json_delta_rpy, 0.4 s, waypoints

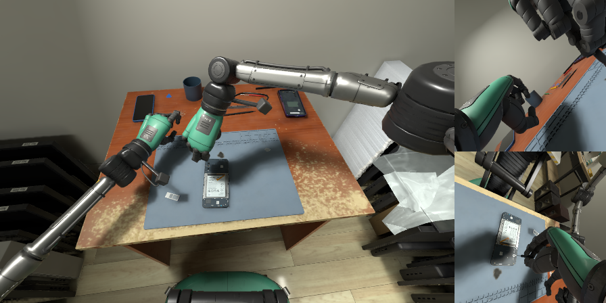R 457 59 841, 22 13 -97, -90 42 -15, 0, tips 12 36 124, 21 50 123, 4 52 123, -9 33 67, -19 34 62. L 574 161 824, 74 -24 -63, -53 37 -76, 11, tips 17 -29 106, 18 -65 108, 7 -44 74, -10 -40 66, -21 -39 60. Base. Head 0 44. Camera 148 0 1258, 60 0 -80, 0 -100 0

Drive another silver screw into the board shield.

{"right": {"position": {"x": -0.4, "y": 0.2, "z": -0.5}, "thumb": {"thumb_x": 0.1, "thumb_y": 2.6, "thumb_z": -0.6}, "index": {"index_x": -0.1, "index_y": -0.9, "index_z": -0.2}, "middle": {"middle_x": 0.3, "middle_y": -1.7, "middle_z": -0.5}, "ring": {"ring_x": 0.0, "ring_y": -0.9, "ring_z": 0.6}, "little": {"little_x": 0.5, "little_y": -0.4, "little_z": 0.3}}, "left": {"position": {"x": 0.5, "y": -0.1, "z": 0.2}, "rotation": {"roll": -0.5, "pitch": 0.4, "yaw": 0.1}, "grip": 0.12, "thumb": {"thumb_x": -0.1, "thumb_y": 0.6, "thumb_z": 0.2}, "index": {"index_x": 0.2, "index_y": 0.0, "index_z": 0.0}, "middle": {"middle_x": 0.0, "middle_y": 0.0, "middle_z": 0.1}, "ring": {"ring_x": 0.0, "ring_y": 0.1, "ring_z": -0.1}, "little": {"little_x": 0.2, "little_y": 0.0, "little_z": 0.1}}, "base": {"forward": -0.1, "left": 0.0, "turn_left": 0.0}, "head": {"pan": 0.1, "tilt": 0.0}}
